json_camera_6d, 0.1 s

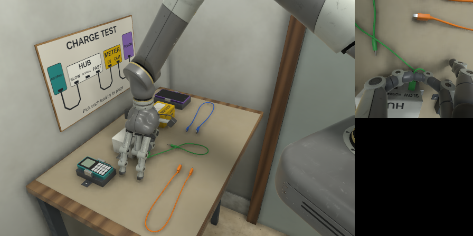R -104 118 872, -2 88 48, -37 44 -82, 0, tips 0 -11 157, 30 94 176, 0 5 159, -30 95 176. Base. Camera 591, 0 -84 -54
{"arm": {"position": [-0.104, 0.118, 0.872], "rotation": [0.930, 0.192, -0.313, -0.367, 0.440, -0.819], "gripper": 0.000, "thumb": [0.000, -0.011, 0.157], "index": [0.030, 0.094, 0.176], "middle": [0.000, 0.005, 0.159], "ring": [-0.030, 0.095, 0.176]}, "base": [0.000, 0.000, 0.000]}

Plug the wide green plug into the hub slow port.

{"arm": {"position": [-0.104, 0.116, 0.871], "rotation": [0.931, 0.193, -0.310, -0.365, 0.442, -0.819], "gripper": 0.000, "thumb": [0.000, 0.003, 0.149], "index": [0.030, 0.099, 0.174], "middle": [0.000, -0.015, 0.144], "ring": [-0.030, 0.099, 0.174]}, "base": [0.000, 0.000, 0.000]}
